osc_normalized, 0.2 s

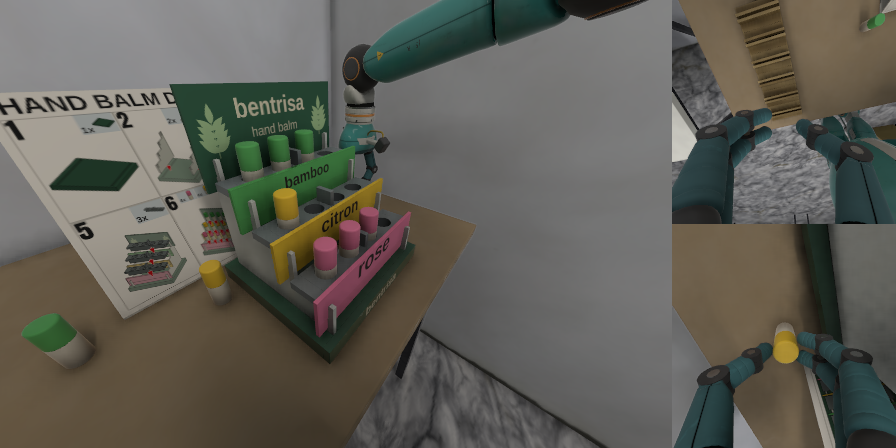R 587 -330 69, 0 0 -100, -12 99 0, 25, tips 0 -21 146, 12 22 147, -12 21 147. L 270 399 342, 0 1 -100, 3 -100 -1, 26, tips 0 22 145, 12 -21 146, -12 -21 147. Base. Head -30 33. Camera 185 -44 292, 72 -42 -55, -50 -87 0

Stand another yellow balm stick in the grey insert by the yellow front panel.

[0.002, -0.002, 0.003, 0.000, 0.000, 0.000, 0.74, 0.000, 0.012, 0.000, 0.000, -0.019, 0.000, 0.000, -0.012, 0.000, 0.000, 0.000, 0.000, 0.000, 0.000, 0.000, 0.58, 0.000, 0.000, 0.000, 0.000, 0.000, 0.000, 0.000, 0.000, 0.000, 0.000, 0.000, 0.000, 0.000, 0.000]
